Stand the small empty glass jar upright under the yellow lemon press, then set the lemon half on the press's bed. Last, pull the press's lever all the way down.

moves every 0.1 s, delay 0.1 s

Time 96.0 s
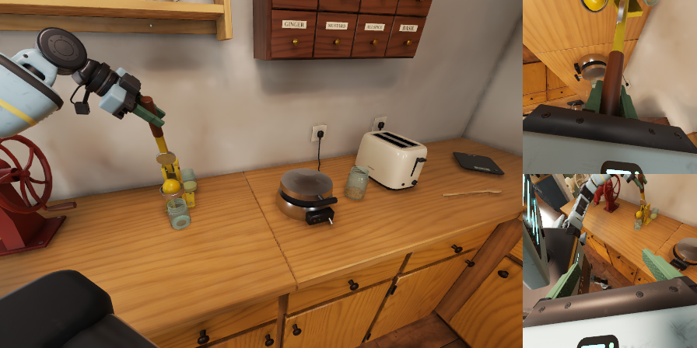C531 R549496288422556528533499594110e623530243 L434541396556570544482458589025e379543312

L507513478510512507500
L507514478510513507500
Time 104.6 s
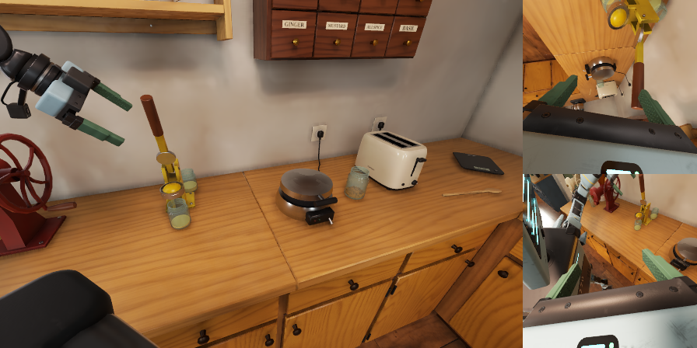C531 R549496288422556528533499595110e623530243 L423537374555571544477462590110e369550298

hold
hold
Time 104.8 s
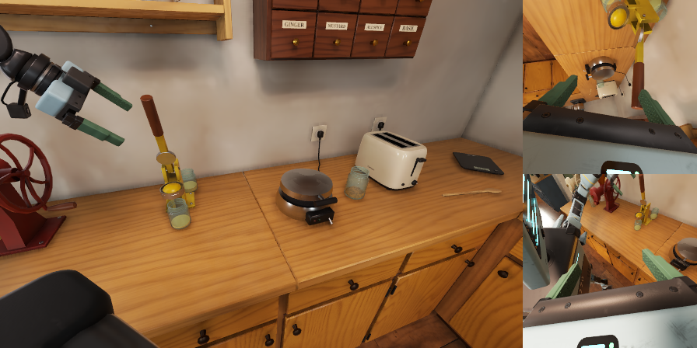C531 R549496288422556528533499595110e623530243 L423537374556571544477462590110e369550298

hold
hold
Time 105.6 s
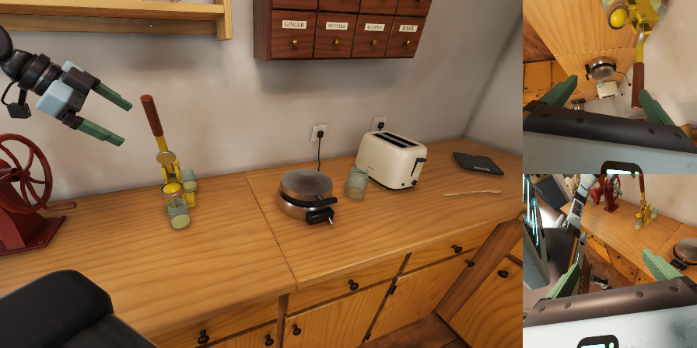C531 R549496288422556528533499594110e623530243 L423537374556571544477462590110e369550298

hold
hold
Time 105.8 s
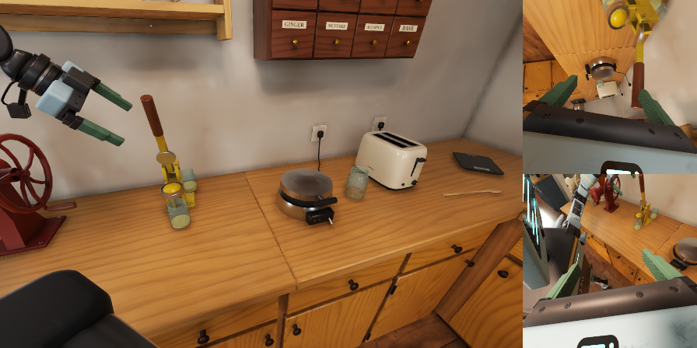C531 R549496288422556528533499594110e623530243 L423537374556571544477462590110e369550298

done
